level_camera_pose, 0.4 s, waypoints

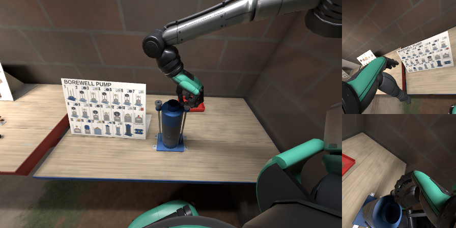R 73 278 327, 0 100 0, 99 0 -11, 19, tips 12 30 124, 24 63 125, 6 65 125, -10 43 56, -22 42 51. L -361 99 186, 0 100 0, 34 0 -94, 96, tips 15 12 123, 21 -106 124, 4 -106 125, -13 -107 122, -28 -104 102. Base. Head -20 40. Camera 1309, 3 72 69, 100 -4 0
R518570332500600500599500489019t500500500i500500500m500500500r500500500l500500500 L410525296500600500534500406096t500500500i500500500m500500500r500500500l500500500 B500500500 E500500

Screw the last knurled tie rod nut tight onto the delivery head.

R518569331500600500599500489020t500499500i500501500m500501500r500499500 B499500500 E501499
